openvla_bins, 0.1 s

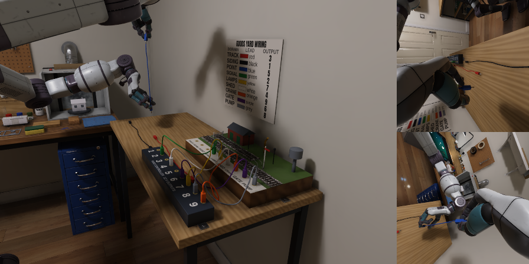R -229 -429 1147, 21 72 66, -87 -17 46, 0, tips 22 46 153, 25 72 155, 9 56 78. L -238 -138 1301, 73 65 19, 13 -42 90, 18, tips 22 -31 153, 23 -84 155, 8 -54 93. Base. Camera 445, 1 -94 -33

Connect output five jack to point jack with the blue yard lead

128 128 128 128 128 128 0 128 128 128 128 128 128 128 128 128 128 128 128 128 128 128 36 128 126 128 127 130 128 128 128 128 128 128 128
